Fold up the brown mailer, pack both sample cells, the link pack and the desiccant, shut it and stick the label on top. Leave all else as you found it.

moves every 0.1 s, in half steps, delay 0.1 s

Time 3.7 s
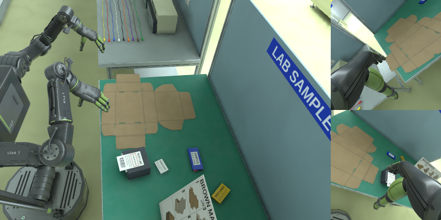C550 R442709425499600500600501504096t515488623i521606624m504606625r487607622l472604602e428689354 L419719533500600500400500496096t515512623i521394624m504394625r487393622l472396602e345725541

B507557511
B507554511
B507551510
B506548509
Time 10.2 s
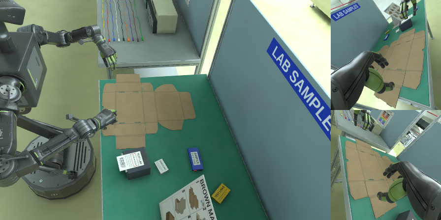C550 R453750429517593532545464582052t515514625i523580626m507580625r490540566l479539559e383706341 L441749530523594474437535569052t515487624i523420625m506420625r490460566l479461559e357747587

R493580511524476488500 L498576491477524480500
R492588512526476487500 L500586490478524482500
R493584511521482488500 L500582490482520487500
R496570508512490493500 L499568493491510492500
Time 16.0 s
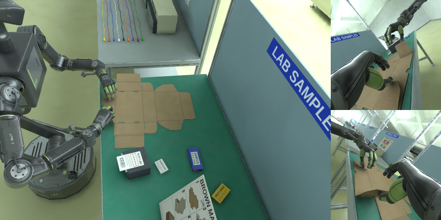C550 R448759449519578559524437574052t514513624i524580625m506580625r490540566l479539560e388722347 L445772489533575443462566565027t516472623i523430626m506429625r490460566l478461560e355770557

R494490556506500498500 Lt493522501
R494500556i500496500m500496500 Lt493522501
R494512553t501509500r500500499l500500499 Lt494522501
R494524551r500500498l500500498 Lt494523501
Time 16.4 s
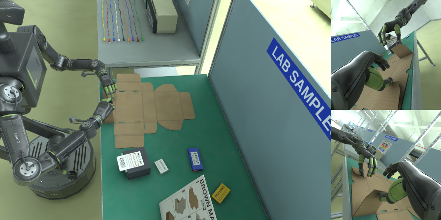C550 R447757460521576562523434572051t515513624i524579625m506579625r490540566l479539560e394725351 L445772489533575443462566565028t515473624i523430626m506429625r490460566l478461560e355770557

R494536543t501511499i500497499m500497499r500500497 Lt494524501
R494542538t500510498i500495499m500495499r500500497l501501498
R495546532t500509498i500494499m500494499 Lt494525501
R496546527t500508499i499495500m500495500r500501498l500501498
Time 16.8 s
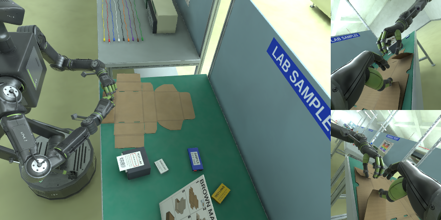C550 R445764469520575562523434572035t515524623i524574624m506574624r490540563l479539557e399730356 L446771489533575443462566565029t515474624i523430626m506429625r490460566l478461560e355770557

R498530517t501507499i499495500m500495499l500500499 Lt494525500
R501510507t501507499i499495500m500495499l500500499 Lt494526500
Rt499491502i501502501m500501501r500498503l500498503
Rt499487503m500503502 Lt493527500
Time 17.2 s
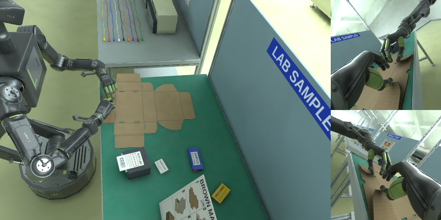C550 R445770472521575562523434572018t516534622i523567624m506567623r490541562l479540556e399735359 L446771489533575443462566565029t515474624i523430626m506429625r490460566l478461560e355770557

Rt499484503
Rt499489501i500501500r500500502l500501501 Lt493528499
R502500503t499493501
R504500505r500501501 Lt494528499
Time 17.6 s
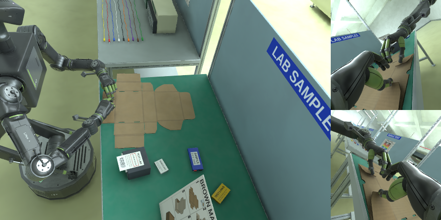C550 R445770472521575562523434572034t515521625i524571625m506570625r491539565l478538559e399735359 L446771489533575443462566565030t515475624i523430626m506429625r490460566l478461560e355770557

Rt500497501
Rt500498500
Rt499499500
Rt499499500
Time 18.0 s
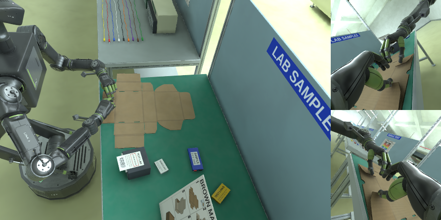C550 R445770472521575562523434572035t515520625i524570625m506570625r491540566l478539559e399735359 L446771489533575443462566565030t515475624i523430626m506429625r490460566l478461560e355770557

R504484502498500501500t499493500i500506500m500506500 L499498508t494533498i500494500m500495500
R506454495496500501500t499492500 L497466512504500502500t495533498
R508428491493500501500t500495500i500503500m500504500 L497440512505502503500t498529497i500493500m500494500
R510426484490500503500t500495499i500505500m500506500 L500428516508502504500t501516497i500494500m500494500
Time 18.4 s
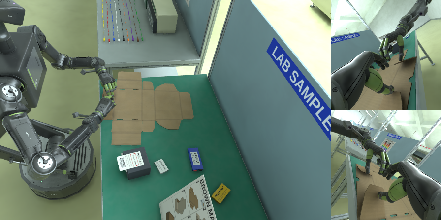C550 R446764471520577561524436573046t514514625i524576625m506575625r491540566l478539559e402729358 L445767491532576444462564566061t510501624i523425626m506425625r490460566l478461560e356770559

R515434480488500504500t501499499 L502424519512500506500t503496500
R520440477488500504500i500504500e512414493 L506428521515498509500t504482502
R533458474490500503500t501501500e494474489 L522450531511500507500t504480502
R548480467e484526490 L538476541t502486501
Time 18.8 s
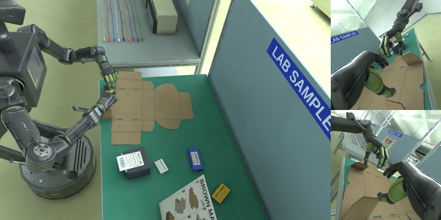C550 R450752467518582554525443578053t515512624i524580625m506580625r491540566l478539559e408706356 L447752495529582451459557571062t513497624i523420626m506420625r490460566l478461560e366764565

R555494464 L546488548
R561494461t500501500 L552490553500500500500
R579494452498500501500 L571492569503498500500
R597502445 L588498581t500499500
